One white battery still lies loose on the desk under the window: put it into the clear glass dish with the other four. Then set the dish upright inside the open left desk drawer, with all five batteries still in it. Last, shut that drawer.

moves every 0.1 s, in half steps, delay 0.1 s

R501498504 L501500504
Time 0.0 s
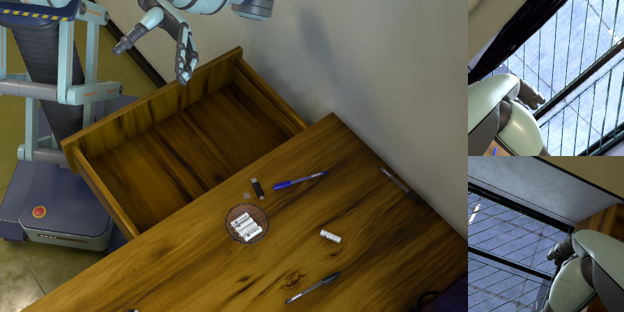C557 R348715424596483479482514403096t515488623i521606624m504606625r487607622e271779506 L474676409463511408407505538096t515512623i521394624m504394625r487393622e521721504

Lm500502500
Li498500500m500519499r500511501
Li496500500m500544485r500542494
Li495500500m502555462r502563467
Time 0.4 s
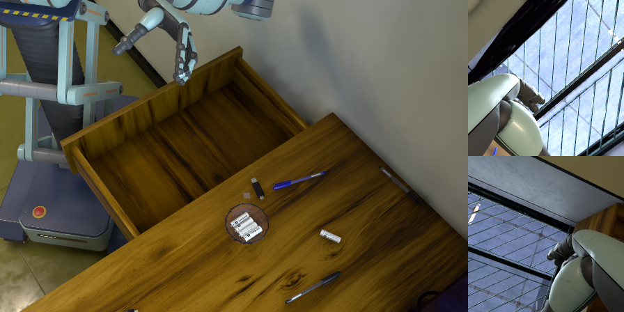C557 R348715424596483479482514403096t515488623i521606624m504606625r487607622e271779506 L474676409463511408407505538096t515512623i520394624m504407625r487401622e521722504

Lm502541456r503550448
Li498500500m502517469r503523456
Lr501504479
Lm500501494r500500492
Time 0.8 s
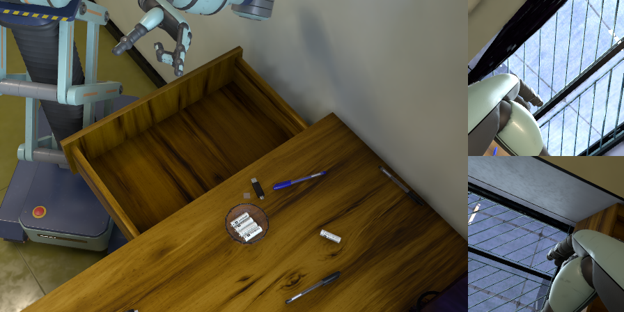C557 R348715424596483479482514403096t515488623i521606624m504606625r487607622e271779506 L474676409463511408407505538071t515512623i516395624m506456579r490460572e521722504

Li499500500m500500496
L508504502501502496500t500497501i500504501
L518514501503506488500t500493501i500507501
L532526499505508481500t500490501i500509501
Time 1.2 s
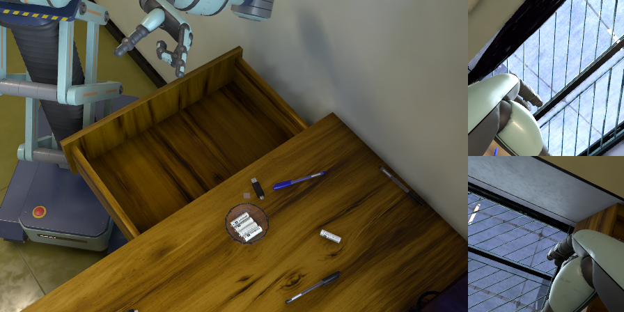C557 R347715424596483479482514403096t515488623i521606624m504606625r487607622e271779506 L475678409462514409408508540066t515509624i515399625m506456575r490460567e521725506

R501498502 L545536496508512473500t500489500i500510500
L550542493509514469500t500490500i500510500
L550544493509514469500t500490500i500510500
L550546493509514469500t500489500i500510500
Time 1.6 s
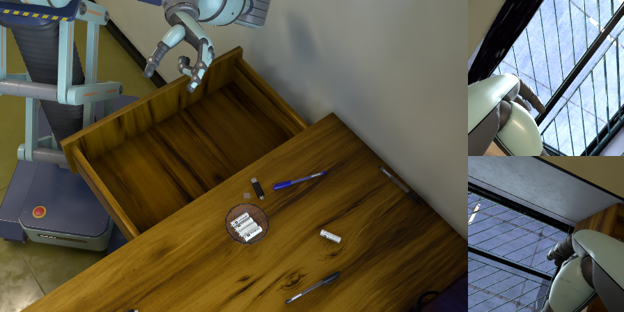C557 R348715424596483479482514403096t515488623i521606624m504606625r487607622e271779506 L484687407458526413415522548049t515497624i515411625m506456575r490460567e519735511

L550546493511514468500t500489500i500511500e497508524
L550544493511514468500t500489500i500511500e500496521
L550544493509514467500t500490500i500511500e501494517
L550546493509514467500t500491500i500504500e503490511
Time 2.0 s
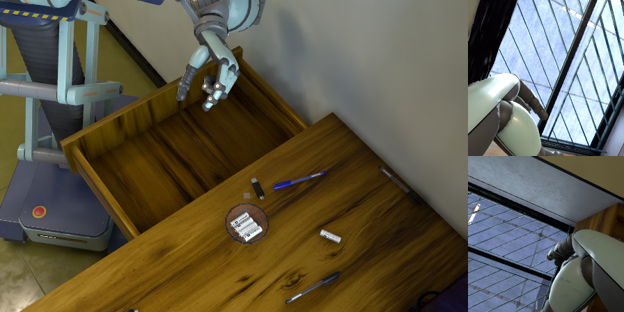C557 R348715424596483479482514403096t515488623i521606624m504606625r487607622e271779506 L495698405458543421428537559029t515484624i515424625m506456575r490460567e517741519

L550548493509514467500t500498500i500504500e505484505
L550546493509514467500t500498500
L548544493509514467500t500497499i500504499r500500499
L548546493509514467500t501483496i502517496m500500497r500500497
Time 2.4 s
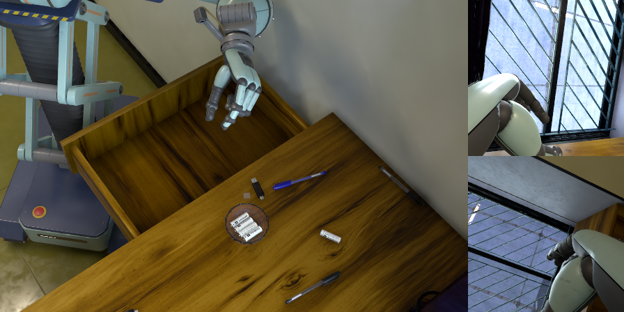C557 R348715424596483479482514403096t515488623i521606624m504606625r487607622e271779506 L505709403462559429445548569021t515479624i515429625m506456575r490460567e517741524

L548546493509512467500t500498500i500501500m500500499r500499500
L548546493511512468500t500492499i500507499m500500499r500500499
L546546492511514468500t499507502i498492502m500500502r500500501
L546546492510514465500
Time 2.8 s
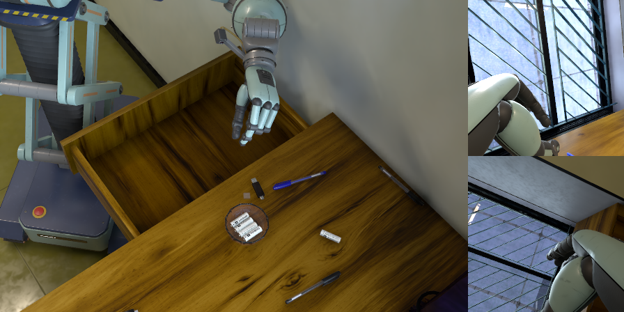C557 R348715424596483479482514403096t515488623i521606624m504606625r487607622e271779506 L516720401471573438465553577008t515470623i516437624m506456573r490460565e518739524

L548548493510514465500r500500501
L548548493509514467500
L548548493509514467500i500499500e513466470
L546546492511514468500
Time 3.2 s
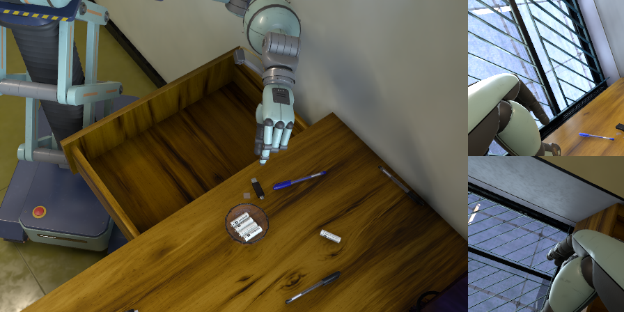C557 R348715424596483479482514403096t515488623i521606624m504606625r487607622e271779506 L528733399486584447491552585017t515476624i515431625m506456575r490460566e519736522

L546548492511512468500
L546546492509514467500
L546548492509514467500
L546548492509514467500
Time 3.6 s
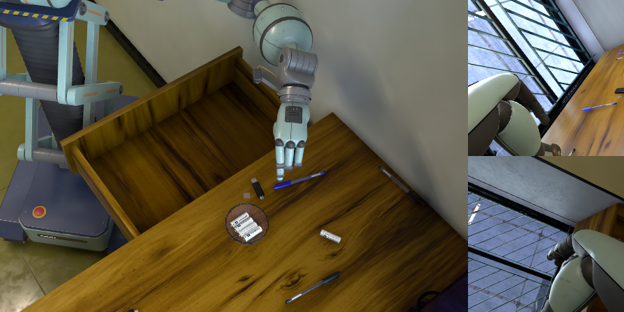C557 R348715424596483479482514403096t515488623i521606624m504606625r487607622e271779506 L538743397500589454509546588017t515476624i515430625m506456575r490460566e520733519

L543548494509514467500
L543548494509512467500
L541550493509512467500
L541552495511514468500
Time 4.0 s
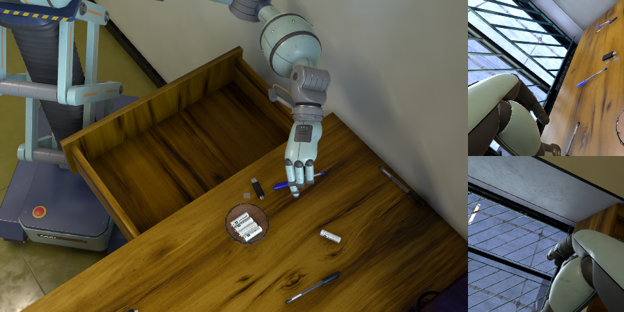C557 R348715424596483479482514403096t515488623i521606624m504606625r487607622e271779506 L548754395518590459528535589017t515476624i515430625m506456575r490460566e521730514

L538552496511514468500e504458455
L534552497509514467500e504456457
L532554499509514467500e502456455
L531556501509514469500e502454449
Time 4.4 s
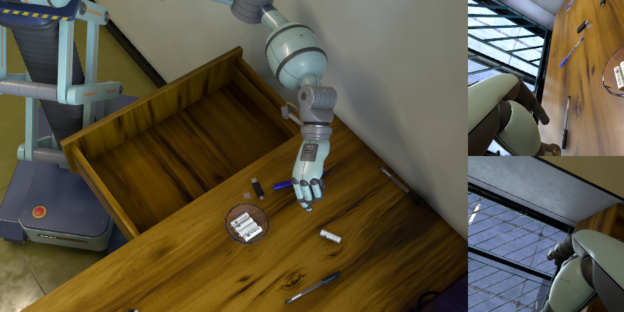C557 R348715424596483479482514403096t515488623i521606624m504606625r487607622e271779506 L559768393538586464547516587017t515476624i515430625m506456575r490460566e521724507

L529550502508514471500
L522542504509512476500
L515522506505508483500
L506508508503504490500
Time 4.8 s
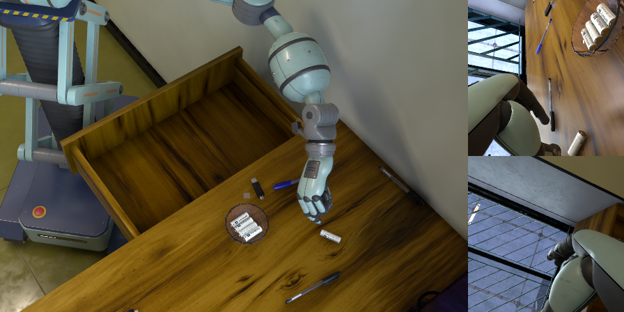C557 R348715424596483479482514403096t515488623i521606624m504606625r487607622e271779506 L565777392549580465555503583017t515476624i515430625m506456575r490460566e521720501

hold
hold
hold
hold
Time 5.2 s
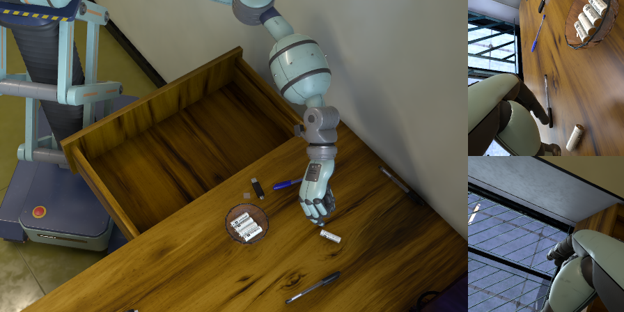C557 R348715424596483479482514403096t515488623i521606624m504606625r487607622e271779506 L566779392550579465556501583017t515476624i515430625m506456575r490460566e521717498

hold
hold
hold
L493494510
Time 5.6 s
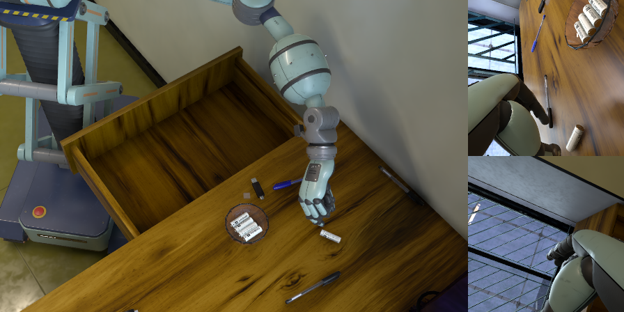C557 R348715424596483479482514403096t515488623i521606624m504606625r487607622e271779506 L566779392550579465556500583017t515476624i515430625m506456575r490460566e521717498

hold
L491492508
hold
L493494510
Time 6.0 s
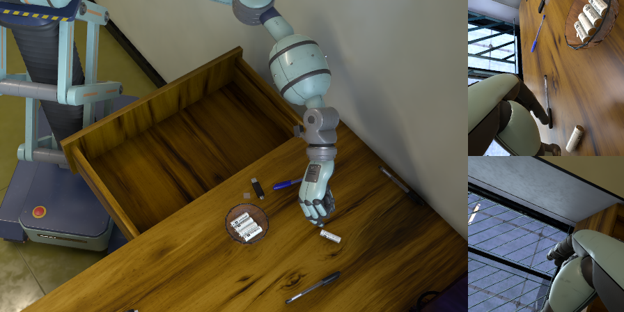C557 R348715424596483479482514403096t515488623i521606624m504606625r487607622e271779506 L566779391550579465556500583017t515476624i515430625m506456575r490460566e521717498

hold
hold
L493490510499500498500
hold
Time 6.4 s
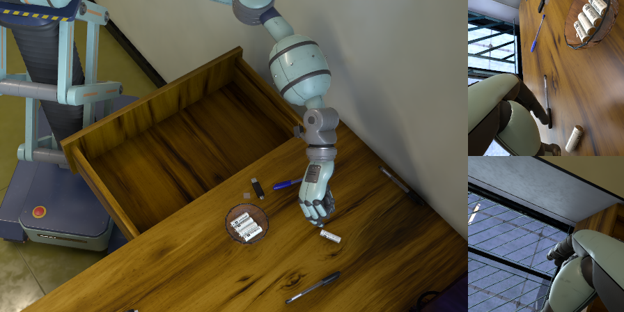C557 R348715424596483479482514403096t515488623i521606624m504606625r487607622e271779506 L566779391550579465556500583017t515476624i515430625m506456575r490460566e521716498

hold
hold
L492492514499500502500
hold
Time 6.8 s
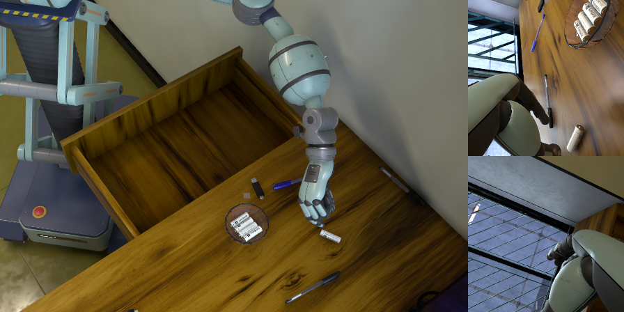C557 R348715424596483479482514403096t515488623i521606624m504606625r487607622e271779506 L566779392551579465556501583017t515476624i515430625m506456575r490460566e521717498

hold
L492492514
L489498518497502495500
L489506516490502491500e499522512
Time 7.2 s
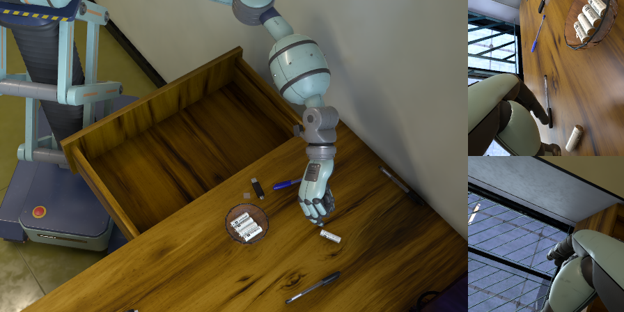C557 R348715424596483479482514403096t515488623i521606624m504606625r487607622e271779506 L566779392552578464556501583017t515476624i515430625m506456575r490460566e521719500

L492518512489502488500e499524504
L497524510491502489500e495518495
L502524509
L503512505501500498500e496494470
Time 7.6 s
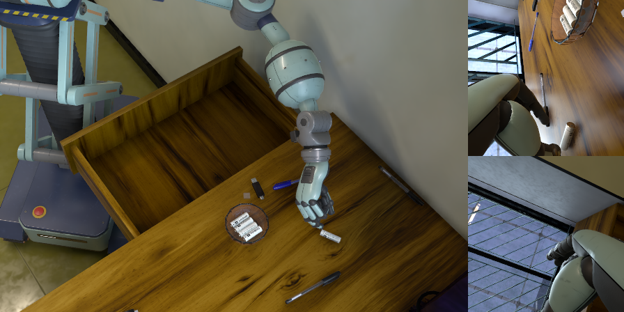C557 R348715424596483479482514403096t515488623i521606624m504606625r487607622e271779506 L567784392556572459557502582017t515476624i515430625m506456575r490460566e521726503

L503512503504500501500e496498462
L506508502504500501500e491520466
L504510501
L501520502
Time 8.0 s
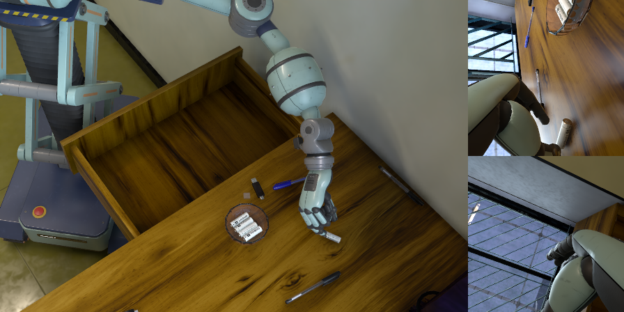C557 R348715424596483479482514403096t515488623i521606624m504606625r487607622e271779506 L569788389556573461557500582017t515476624i515430625m506456575r490460566e519728497

L504524501
L504522501
L503522503
L501516504500500500500
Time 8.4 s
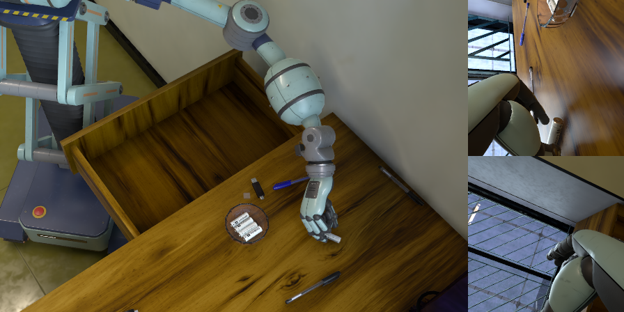C557 R348715424596483479482514403096t515488623i521606624m504606625r487607622e271779506 L570792388556573461558500582017t515476624i515430625m506456575r490460566e517734494

L498506508
L499498510500500500500
hold
Lt500499500
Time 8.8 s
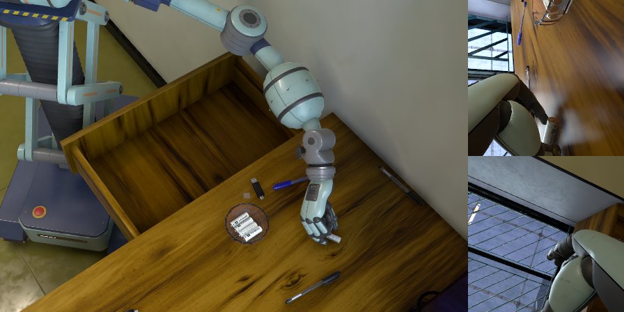C557 R348715424596483479482514403096t515488623i521606624m504606625r487607622e271779506 L570794387555573461558500582017t515476624i515430625m506456575r490460566e516736492

Lt500495500i500504500
hold
Lt500495500i500505500
L497496510t500496500i500505500
Lt500496500i500505500
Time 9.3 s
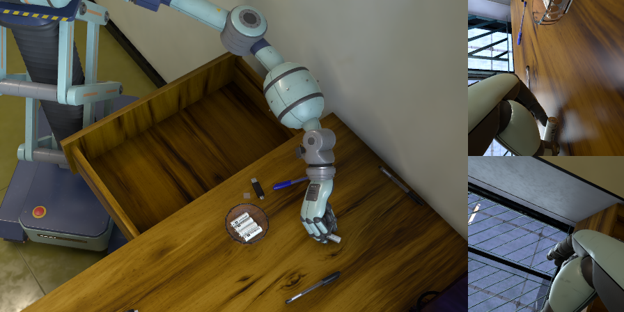C557 R348715424596483479482514403096t515488623i521606624m504606625r487607622e271779506 L570794387555573461558500582011t515471624i515434625m506456574r490460566e516736492

Lt500496500i500505500
Lt500496500i500505500
Lt500496500i501505500
Lt500498499i500502499
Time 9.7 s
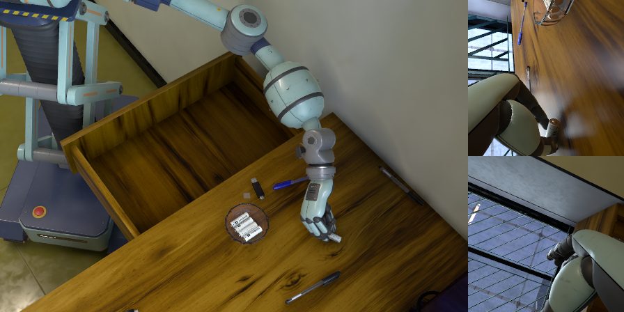C557 R348715424596483479482514403096t515488623i521606624m504606625r487607622e271779506 L570794387555573461558500582004t515467625i515440626m506456574r490460566e517736492

Lt501492497i501508497m500500498r500500499
Lt502486495i502514495m500500497r500500497
Lt502483494i503516494m500500497
L495484511500506500500m500500497r500500497
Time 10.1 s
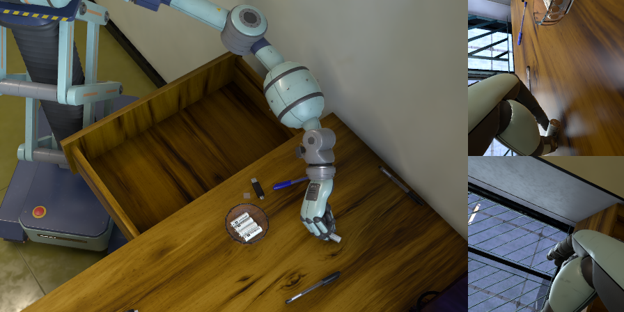C557 R348715424596483479482514403096t515488623i521606624m504606625r487607622e271779506 L570794387555573461558500582001t515465624i516442625m506456573r490460565e517736492

L490462512502512501500m500500497r500500497
L479442517501520502500m500500497
L463430521503528503500m500500497r500500497
L451438526503530503500
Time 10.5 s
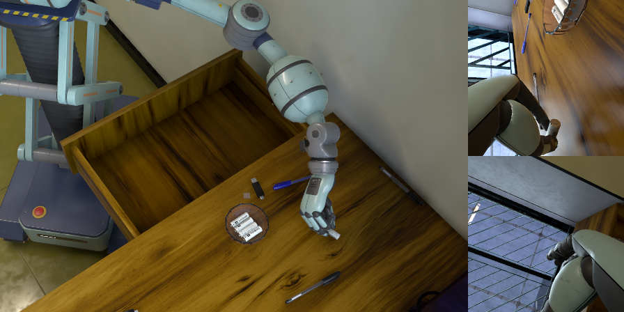C557 R348715424596483479482514403096t515488623i521606624m504606625r487607622e271779506 L568786387551574457565500576001t515465624i516442625m506456569r490460561e518731494

L445456526503528503500m500500497r500499497
L440470527503526503500
L443480523501520502500m500500497r500499498
L448490521499514502500
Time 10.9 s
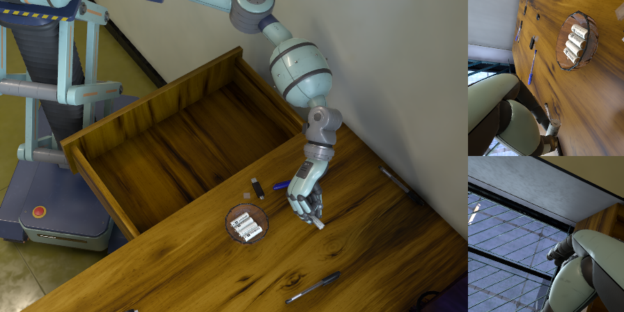C557 R348715424596483479482514403096t515488623i521606624m504606625r487607622e271779506 L556776390539576448581499559001t515465624i516442625m506456566r490459557e521722499

L451490519499512502500t503484495m500499498r500499499e502500507
L453490518499512502500
L454492516499512502500
L446492514499514502500
